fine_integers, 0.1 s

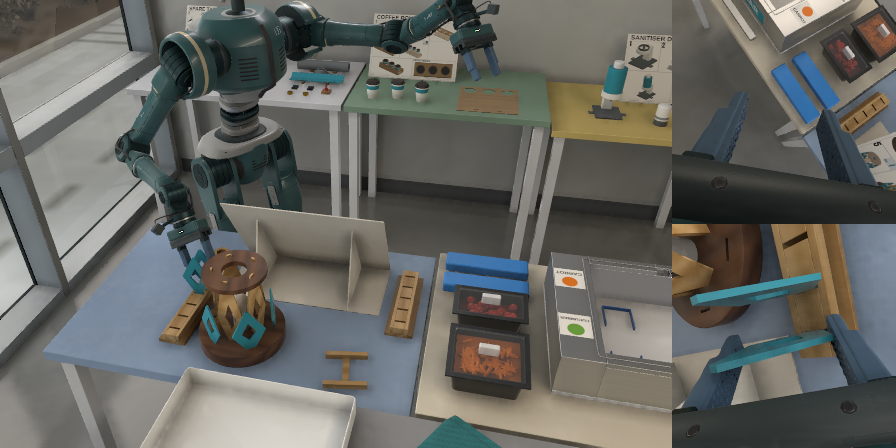R 332 -442 84, 59 -13 -80, -77 -39 -51, 68. L 710 251 513, 62 -17 -77, -26 -97 1, 58. Base. Camera 1462 -1093 1055, -58 60 -56, 73 69 -2
33221,-44178,8445,-22806,15663,-8602,6829,71022,25073,51315,28402,-3743,10332,5779,0,0,0

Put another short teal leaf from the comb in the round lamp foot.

33221,-44179,9846,-22791,15683,-8581,5835,71013,25052,51331,28403,-3741,10332,5779,10,9,0
